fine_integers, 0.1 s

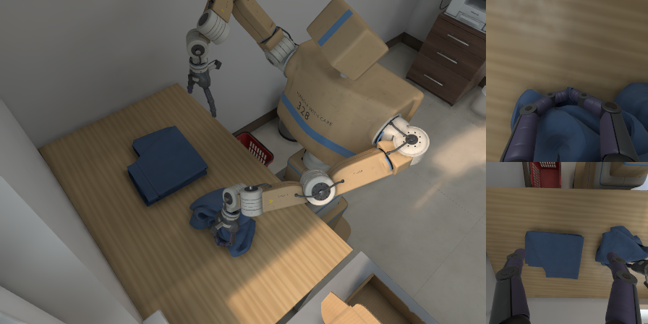R 360 -318 310, 0 0 -100, 0 100 0, 126, tips 0 -74 146, 0 74 147. L 549 43 13, 34 8 -94, 23 -97 0, 0, tips 0 11 142, 0 -4 140. Base. Camera 833 445 1157, -40 -44 -80, -78 63 4
35951,-31806,31046,-6,-31403,-22,12610,0,-7439,14612,0,7364,14674,54863,4274,1296,-30363,-3508,-5408,0,0,1102,14222,0,-390,13988,0,0,0

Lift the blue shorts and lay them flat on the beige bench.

35984,-31810,31017,-8,-31396,-21,12610,0,-7436,14613,0,7360,14675,54755,4463,940,-30314,-3505,-5356,2429,0,2102,14722,0,-2290,14788,21,-6,-3
